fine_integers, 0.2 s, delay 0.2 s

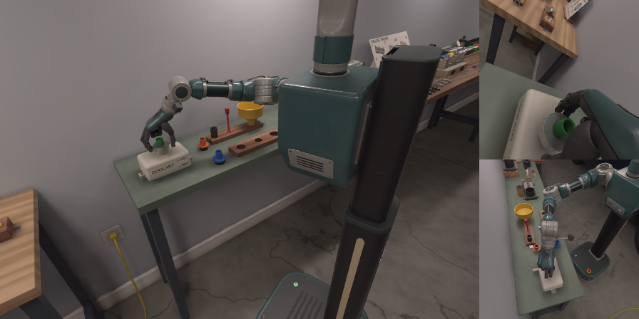R 615 79 921, 0 -1 -100, 63 77 -1, 66, tips 15 7 124, 24 87 126, 6 87 125, -10 39 65, -21 39 59. Base. Camera -144 574 1389, 53 -66 -54, -80 -59 -6
61524,7862,92111,10542,29521,-203,6550,1518,656,12448,2416,8672,12550,583,8741,12518,-1015,3947,6462,-2135,3893,5910,0,0,0

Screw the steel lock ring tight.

61633,8015,92168,-1755,31260,55,6536,1500,689,12449,2416,8652,12551,581,8749,12517,-1009,4001,6608,-2100,3895,5923,-3,-8,2
